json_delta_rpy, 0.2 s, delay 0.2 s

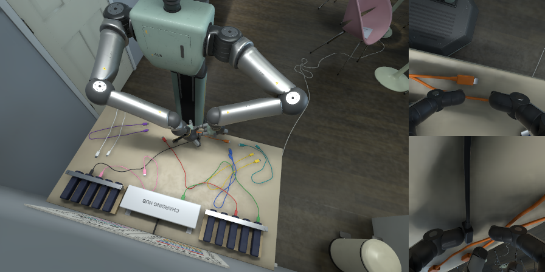R 299 173 9, -33 26 -91, -71 -70 6, 25, tips 0 -23 129, 23 102 129, 0 20 131, -23 102 129. L 252 275 38, -26 3 -96, -17 98 8, 24, tips 0 22 129, 23 -102 129, 0 -20 130, -23 -103 129. Base. Camera 768 305 966, -46 -8 -89, -26 96 5

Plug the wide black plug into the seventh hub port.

{"right": {"position": {"x": -3.1, "y": -2.3, "z": 1.3}}}
